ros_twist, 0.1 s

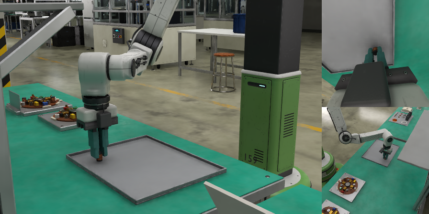R 768 108 31, 0 0 -100, 100 -2 0, 14. Base. Camera 1264 1003 411, -60 -76 -25, -78 62 -1

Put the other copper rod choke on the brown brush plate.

twist: {linear: {x: -0.014, y: -0.064, z: 0.126}, angular: {x: 0.00, y: 0.00, z: 0.00}}
gripper: {position: 0.000}
cmd_vel: {linear: {x: 0.000, y: 0.000}, angular: {z: 0.00}}
